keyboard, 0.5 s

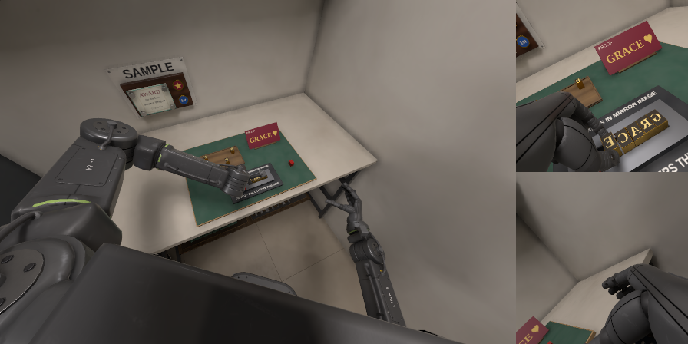R 286 550 302, -62 10 78, 78 -6 62, 81, tips 13 -10 103, 18 89 104, 3 90 105, -11 90 102, -24 88 86. L -37 570 377, 31 94 12, 38 0 -92, 10, tips 13 -23 105, 13 -53 106, 6 -38 53, -8 -36 47, -18 -35 43. Base. Camera 624, 0 81 59, 100 0 0

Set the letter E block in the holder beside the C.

L> f4 x10
